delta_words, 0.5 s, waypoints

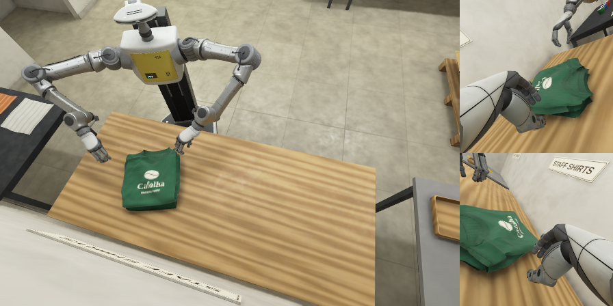R -730 1064 549, 18 95 -25, 54 -31 -78, 35, tips 14 25 134, 25 76 135, 7 76 135, -11 76 132. L -309 1063 586, -24 95 -20, 73 31 62, 34, tips 14 -25 134, 24 -76 135, 7 -76 135, -11 -77 131. Base. Camera 1220, -5 89 46, 100 6 0

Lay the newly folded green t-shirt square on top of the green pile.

R left 25 up 23 away 6 tipaway 0 open 34t497482500i500519500m500519500r500519500 L right 25 up 23 away 15 ccw 3 open 32t497517499i500482500m500483500r500482500 B500500500
